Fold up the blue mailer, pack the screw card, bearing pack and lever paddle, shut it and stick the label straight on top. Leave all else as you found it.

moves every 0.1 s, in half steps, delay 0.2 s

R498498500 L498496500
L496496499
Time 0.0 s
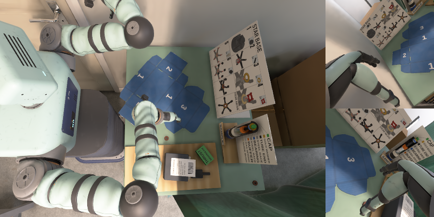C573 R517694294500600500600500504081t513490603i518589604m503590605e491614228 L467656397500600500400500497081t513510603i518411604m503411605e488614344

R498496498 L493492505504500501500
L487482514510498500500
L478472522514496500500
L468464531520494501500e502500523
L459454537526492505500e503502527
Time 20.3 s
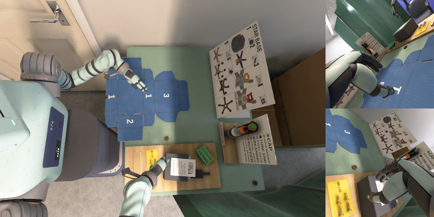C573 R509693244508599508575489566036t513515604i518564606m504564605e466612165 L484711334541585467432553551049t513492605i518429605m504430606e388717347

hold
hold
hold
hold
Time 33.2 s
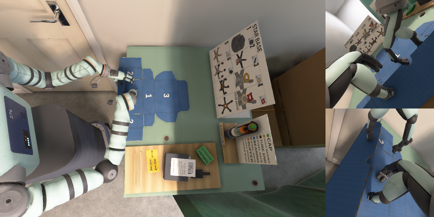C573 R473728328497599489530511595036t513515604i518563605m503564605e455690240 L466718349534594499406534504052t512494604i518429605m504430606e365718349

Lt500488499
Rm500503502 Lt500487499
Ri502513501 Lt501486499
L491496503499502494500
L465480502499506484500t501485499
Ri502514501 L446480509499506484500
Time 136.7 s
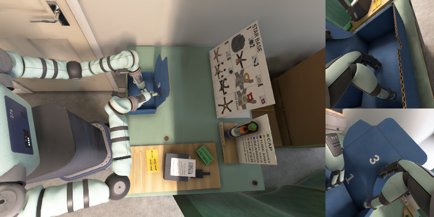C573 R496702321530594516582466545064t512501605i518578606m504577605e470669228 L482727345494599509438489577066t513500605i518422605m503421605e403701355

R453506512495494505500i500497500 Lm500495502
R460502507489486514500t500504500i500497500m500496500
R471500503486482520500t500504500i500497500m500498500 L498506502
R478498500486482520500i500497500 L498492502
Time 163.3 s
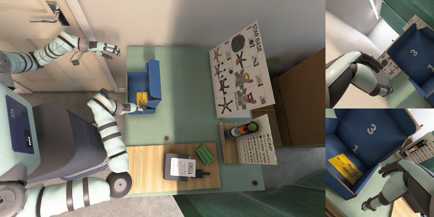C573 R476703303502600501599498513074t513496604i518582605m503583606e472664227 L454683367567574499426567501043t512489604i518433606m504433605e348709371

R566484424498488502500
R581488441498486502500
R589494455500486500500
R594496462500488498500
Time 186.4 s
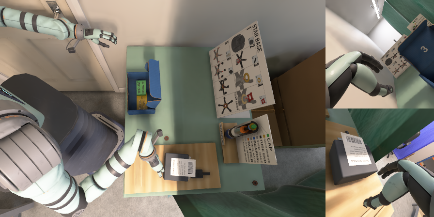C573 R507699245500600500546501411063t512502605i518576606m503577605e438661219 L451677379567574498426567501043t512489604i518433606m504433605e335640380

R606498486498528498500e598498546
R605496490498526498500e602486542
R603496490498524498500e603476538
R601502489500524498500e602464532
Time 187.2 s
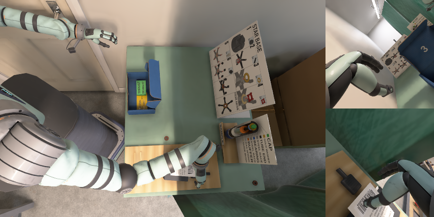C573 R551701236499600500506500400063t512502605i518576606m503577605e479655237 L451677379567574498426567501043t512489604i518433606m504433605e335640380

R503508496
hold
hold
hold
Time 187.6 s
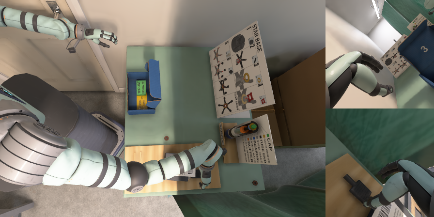C573 R557708234499600500504500400063t512502605i518576606m503577605e485651238 L451677379567574498426567501043t512489604i518433606m504433605e335640380

hold
R506524499500504500500
R512552500500506500500
R512556500500504500500
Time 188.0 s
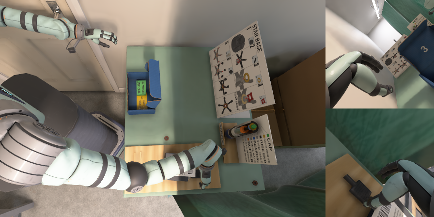C573 R557709234499600500503500400063t512502605i518576606m503577605e485651238 L451677379567574498426567501043t512489604i518433606m504433605e335640380

R508548499500504498500 L498496500
R502542500
R498534498
R496518497
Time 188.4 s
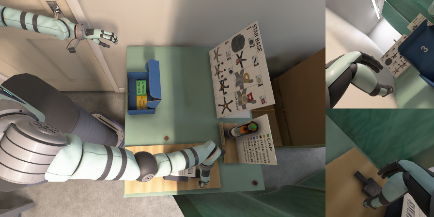C573 R560722234499600500500500400063t512502605i518576606m503577605e492646246 L452677379567574498426567501043t512489604i518433606m504433605e335640380

hold
hold
hold
hold
hold
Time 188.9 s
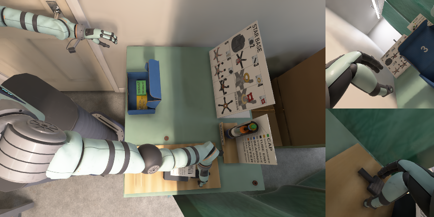C573 R560726233500600500500500400063t512502605i518576606m503577605e496643251 L451677379567574498426567501043t512489604i518433606m504433605e335640380

R496494501
hold
hold
hold
Rt500505500i500496500m500494501
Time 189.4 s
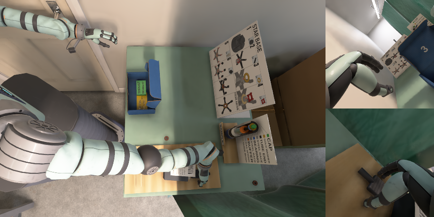C573 R560726234500600500500500400063t512502605i518576606m503577605e495644251 L451677379567574498426567501043t512489604i518433606m504433605e335640380

Rt500510500i500490500m500489501
Rt500511500i500490500m500488500
Rt500510500i500490500m500488500
Rt500510500i500490500m500494500
Rt500505500i500494500m500497500
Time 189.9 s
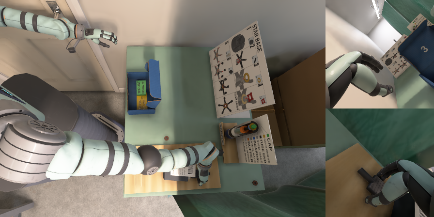C573 R560726234500600500500500400047t512509605i518568606m503568606e495644251 L451677379567574498426567501043t512489604i518433606m504433605e335640380

Rt500501499i500498499m500498499
Rt501508498i499494498m500496498
Rt501515497i499491498m500494498
Rt501517497i499490498
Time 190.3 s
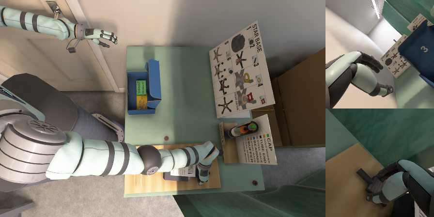C573 R560726234500600500500500400039t512512605i518563606m503564606e495644251 L451677379567574498426567501043t512489604i518433606m504433605e335640380

R498490500t501517497i500489498m500493499
R498480500
R494466501
R492452501t501517497
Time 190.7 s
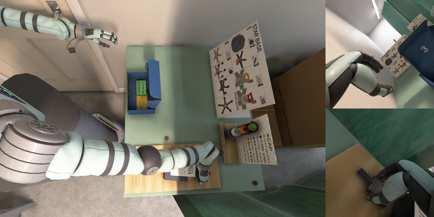C573 R560725234500600500500500400037t513513604i517563605m503563605e495644250 L451677379567574498426567501043t512489604i518433606m504433605e335640380

R492454497
hold
hold
R498496502
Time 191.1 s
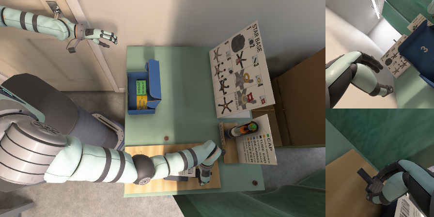C573 R559717234500600500500500400037t513513604i518562605m503562606e489648242 L451677378567574498426567501043t512489604i518433606m504433605e335640380

hold
hold
R526480501500498500500
R548460502500496500500
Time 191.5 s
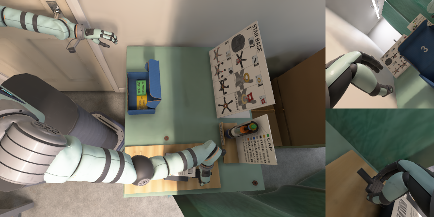C573 R559717234500600500500500400037t513513604i518562605m503562606e489648243 L452677379567574498426567501043t512489604i518433606m504433605e335640380

R533430506500488500500e513482486
R501410508500478500500e471516446
R452430508500474500500
R413458507500474500500
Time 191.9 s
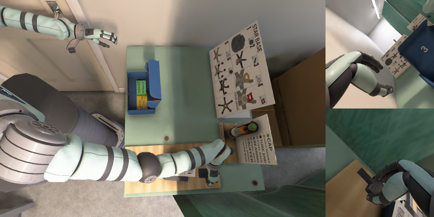C573 R566709235499600500504500400037t513513604i518562605m503562606e494644243 L452677379567574498426567501043t512489604i518433606m504433605e335640380

R395480506500476500500
R391492505500478500500
R391498507500478500500e402530454
R391498507500478502500e404518455
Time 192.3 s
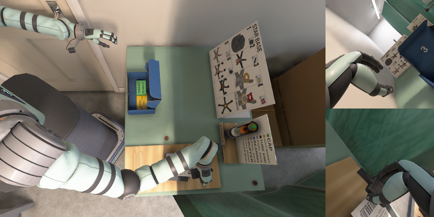C573 R551698237500600500524500403037t513513604i518562605m503562606e476654230 L451677378567574498426567501043t512489604i518433606m504433605e335640380

R391498507500480502500e406510457
R391498507500480502500e408500457
R392498515500476502500e412492456
R394500524500472502500e422484458
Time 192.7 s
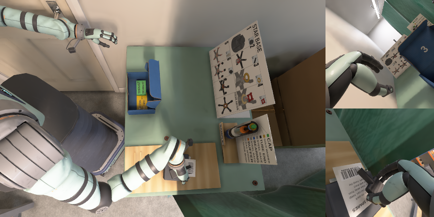C573 R528698238501600500540500408037t513513604i518562605m503562606e455659220 L451677379567574498426567501043t512489604i518433606m504433605e335640380

R406502540500470502500e441482465
R421502555502466502500e464484475
R437504568502464502500e484492487
R450504575502464502500e502500498
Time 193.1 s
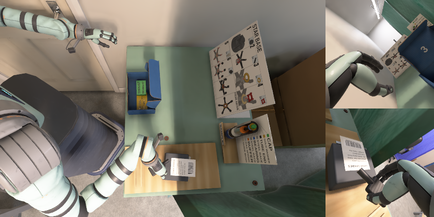C573 R506699244501600499558499418037t513513604i518562605m503562606e439656211 L451677378567574498426567501043t512489604i518433606m504433605e335639380

R456504578502464502500e511504504
R460504578502464500500t500517497e517506509
R460504578502464500500e520508514
R460504578502464500500e523510518
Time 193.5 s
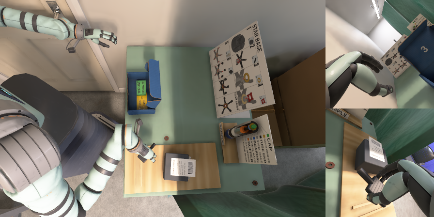C573 R493700262500600499580500440037t513513604i518562605m503562606e439656211 L451677379567574498426567501043t512489604i518433606m504433605e335640380

R460504578502464500500e526512523
R460504578502464502500e528514527
R460504578500464502500e529514532
R460504578500464500500e530514536
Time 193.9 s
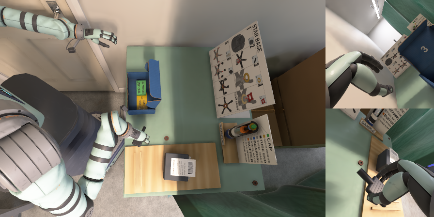C573 R485702280500600500593500465037t512513604i518562605m503562606e445659217 L451677379567574498426567501043t512489604i518433606m504433605e335640380

R460504578502464500500e530514538
R464506579502464502500e529516546
R475504585502472502500e524520561
R486502593502480502500e519522576
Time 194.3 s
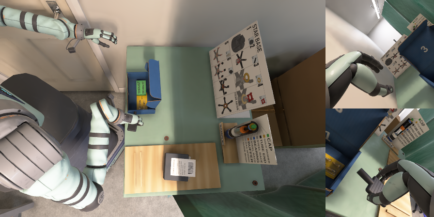C573 R477703295501600499599499488037t512513604i518562605m503562606e449661223 L451677379567574498426567501043t512489604i518433606m504433605e335639380

R499502595e515520588
R510502595e512516592
R514502594
R514502592
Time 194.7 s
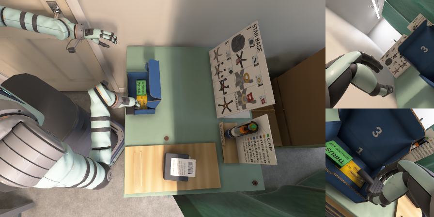C573 R474705316500600499600500504037t512513604i518562605m503562606e454666240 L451677379567574498426567501043t512489604i518433606m504433605e335640380

R515504590
R516510582e525488579
R524528551
R529544519
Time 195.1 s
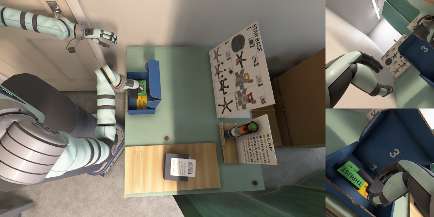C573 R477706337499600499600501504037t512513604i518562605m503562606e455667261 L451677379567574498426567501043t512489604i518433606m504433605e335640380

R526548503
R517542497
R507536497
R502530498
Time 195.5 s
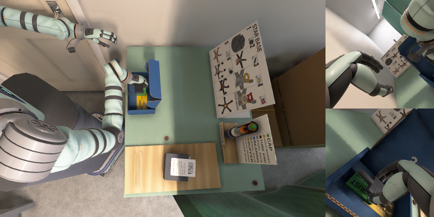C573 R483715344500600499600500504037t512513604i518562605m503562606e461664269 L451677379567574498426567501043t512489604i518433606m504433605e335640380

R500516498
hold
R498498498
hold
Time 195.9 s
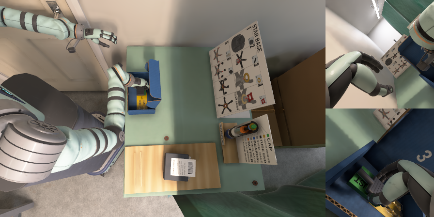C573 R484722344499600500600501504037t512513604i518562605m503562606e462664270 L451677379567574498426567501043t512489604i518433606m504433605e335640380

hold
hold
R500498498
R501500496
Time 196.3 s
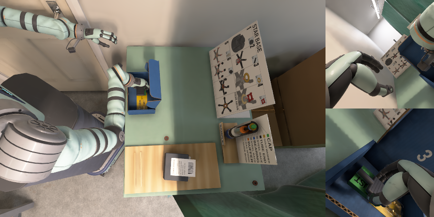C573 R484722344499600500600501504037t512513604i518562605m503562606e462664270 L451677379567574498426567501043t512489604i518433606m504433605e335640380

hold
hold
R500496498
hold
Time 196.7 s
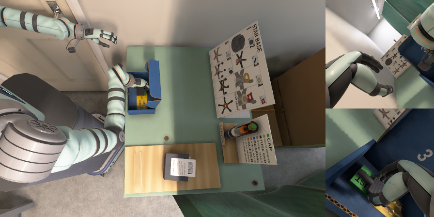C573 R484723344499600500600501504037t512513604i518562605m503562606e463664269 L451677379567574498426567501043t512489604i518433606m504433605e335640380

Rt501509499i500495499m500496499
Rt501500500i500499500m500499500
R500500498t500499500i500501500m500501500
Rt500499500i500502500m500502500
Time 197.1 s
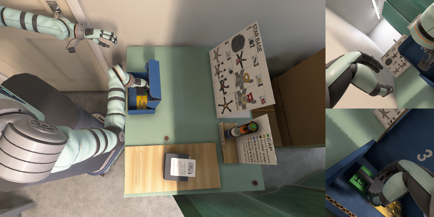C573 R484723344499600500600501504038t512512604i518562605m503563606e463664269 L451677379567574498426567501043t512489604i518433606m504433605e335640380

Rt500499500i500503500m500503500
Rt500499500m500503500
hold
Rm500502500
R498496500t500501500m500502500
hold
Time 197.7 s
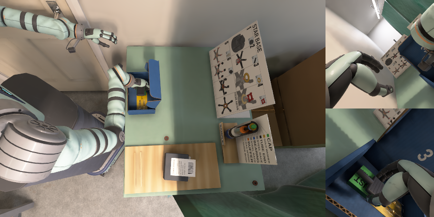C573 R484723344499600500600501504044t512510604i518566605m503566605e463664269 L451677379567574498426567501043t512489604i518433606m504433605e335640380

R494476497i500501500m500502500e503500496
R489444496m500501500e496502489
R475422490i500501500e478508484
R457414480i500501500
R452412473
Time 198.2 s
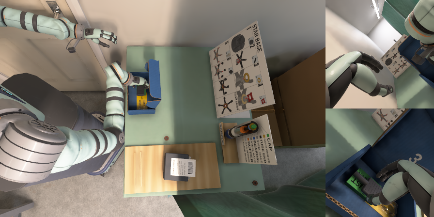C573 R482715344499600500600501504044t512511604i518566605m503568605e462664268 L451677379567574498426567501043t512489604i518433606m504433605e335640380

R461408469500500502500
R473402467499500506500m500499500e448510495
R485400471499500506500
R501400482499500506500
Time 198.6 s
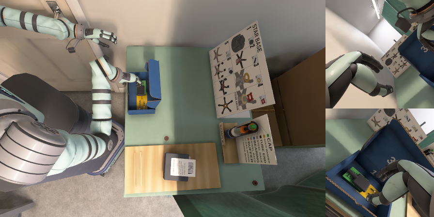C573 R473695338498600501600502504044t512511604i518567605m503568605e451667263 L451677379567574498426567501043t512489604i518433606m504433605e335640380

R519400495497500506500e472492556
R538412505497500506500e503486565
R555426508499500506500e519482566
R568450508499500506500e534484551
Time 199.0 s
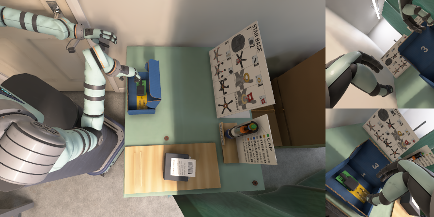C573 R475674335493600500600507505044t512511604i518567605m503567605e442667270 L451677379567574498426567501043t512489604i518433606m504433605e335640380

R574482505499500504500e551488523
R577502501e567490500
R577508499502500502500e575490489
R577510499e578486483
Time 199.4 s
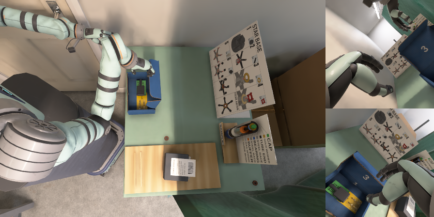C573 R490666337488599499599512504044t512511604i518567605m503567605e449664280 L451677379567574498426567501043t512489604i518433606m504433605e335640380

R577510499502502502500e578480481
R557506500
R525500498
hold
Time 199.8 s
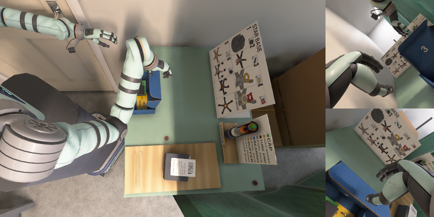C573 R507669338486599499599514504044t512511604i518567605m503567605e465661278 L451677379567574498426567501043t512489604i518433606m504433605e335640380

R496496497
hold
hold
R488518500500498500500
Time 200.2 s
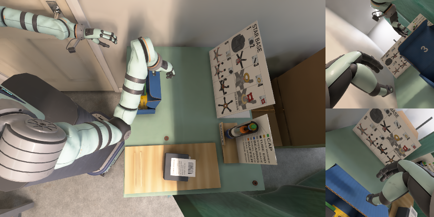C573 R509669338486599500599514504044t512511604i518567605m503567605e469660276 L451677379567574498426567501043t512489604i518433606m504433605e335640380

R476536500
R464530498
R456518496
R452514496t500501500
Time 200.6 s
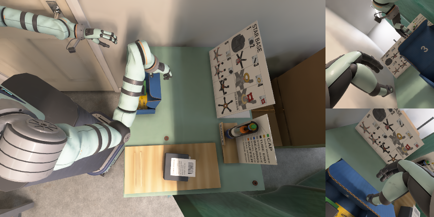C573 R505674338486599499599514505044t512511604i518567605m503567605e468661274 L451677379567574498426567501043t512489604i518433606m504433605e335640380

R452514496e475510492
R458518499e482508489
R464524498t501500500e486506485
R466528496e489506484
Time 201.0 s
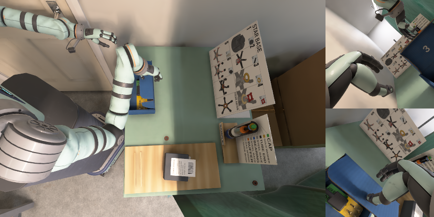C573 R495678337486599500599514505043t512512604i518567605m503567605e462664271 L451677379567574498426567501043t512489604i518433606m504433605e335640380

R466530496e491506484
R472532497t501499501e497504483
R480534497500500498500e503502480
R484532497500500488500e510500479
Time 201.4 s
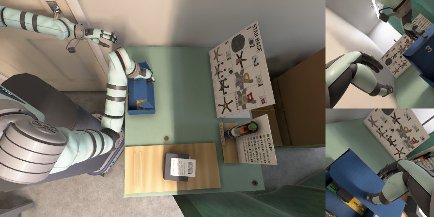C573 R488685337486599500599514505043t513512604i518567605m503567605e459665268 L451677379567574498426567501043t512489604i518433606m504433605e335640380

R484526497502500478500m501500500e512498480
R484522497501500472500t500501500e511498482
R482522497502500468500
R476532498502500466500t500504499i500497500m500498499
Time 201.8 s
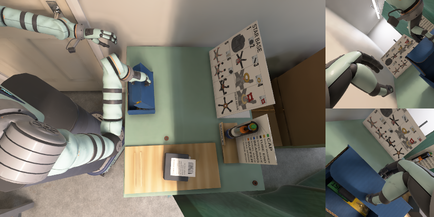C573 R484692337501600500600499505045t513510605i518567605m504567605e461665262 L451677379567574498426567501043t512489604i518433606m504433605e335639380

R470536497502500468500t500506499i500495500m500497499
R480522497501500480500t500507499
Rm500497500
hold
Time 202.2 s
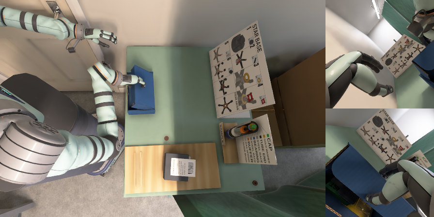C573 R480698336522598501598478505043t513511604i518566605m504566605e460666261 L451677379567574498426567501043t512489604i518433606m504433605e335640380

R500500498
Rt501504500
R498502498500500500500t501502500i500498500m499499500
R490512498500500488500t501501500
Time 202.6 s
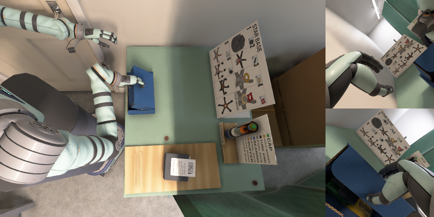C573 R479698336523597501597477505042t513511604i518566605m504566605e459666261 L451677379567574498426567501043t512489604i518433606m504433605e335639380

R480524499501500474500i500499500
R478528498502500468500t500501500
R480530497502500468500
R482532497502500468500i500499500m500499500
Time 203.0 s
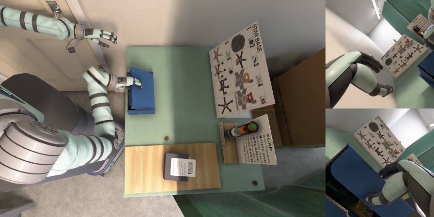C573 R476703336539592502592461505045t513509604i518566605m503566605e457666262 L451677379567574498426567501043t512489604i518433606m504433605e335640380

R484530499503500470500t501505500i499498500e482502521
R484518499502500488500t501509500i499496500m500498500
R486508500500500510500m500497500
R488504500498500524500i500494499
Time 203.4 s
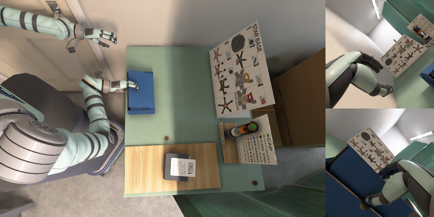C573 R473708336556583503583444504046t513509605i518567606m503568605e453667265 L451677379567574498426567501043t512489604i518433606m504433605e335640380

R490500498499500530500t500505499
R494500499500500535500t500503499i500496499
R496504499498500534500t499502500i500496500m500495500
R498508498498500532500t499500500i500498500e515498495
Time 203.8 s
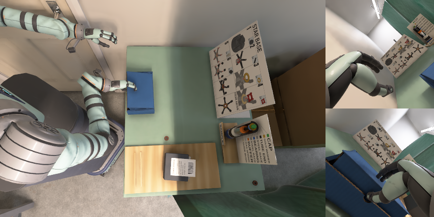C573 R471710337539592502592460504038t514515604i517564605m503567606e453667264 L451677379567574498426567501043t512489604i518433606m504433605e335640380

R498510498498500532500t499495501i500505501m501501500
R500514498499500528500t500495500m501503499
R500516498500500520500i500505500
R500508498500500510500m500503500
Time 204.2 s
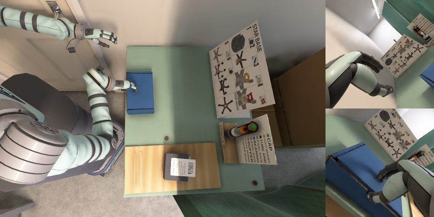C573 R469712337516599501599484505039t513514605i517565605m503565606e455667262 L451677379567574498426567501043t512489604i518433606m504433605e335640380

R500498498500500500500m500501500
R500498498
hold
hold
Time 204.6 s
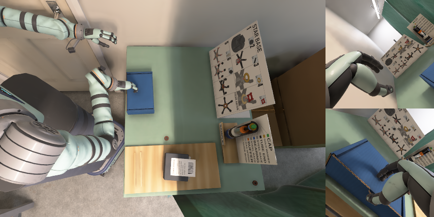C573 R469714337510599501599490505044t513511604i517568605m504568605e456667262 L451677379567574498426567501043t512489604i518433606m504433605e335640380

Ri501500500
hold
R500500498
R500504500500500502500 L498496498
R500506500499500504500m499500501
hold
Ri500500501
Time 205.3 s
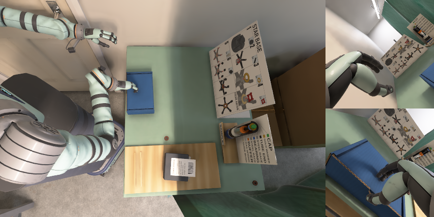C573 R469714337510599501599490505044t513511604i518567605m504568605e456667262 L451677379567574498426567501043t512489604i518433606m504433605e335640380

hold
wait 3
R500506498m501499501 L502498498
L505498497
hold
